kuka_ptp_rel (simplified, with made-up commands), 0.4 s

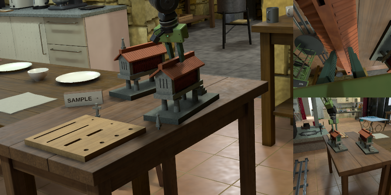R joints -9 38 106 -18 46 -41, 793 60 170, -12 -25 -96, 90 -44 0, 31. Torso joints 657. Base. Camera 641 1798 548, 15 -95 -28, -99 -13 -8

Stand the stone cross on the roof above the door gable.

PTP_REL {A1 0.15, A2 -0.75, A3 -3.70, A4 2.13, A5 3.26, A6 2.96}
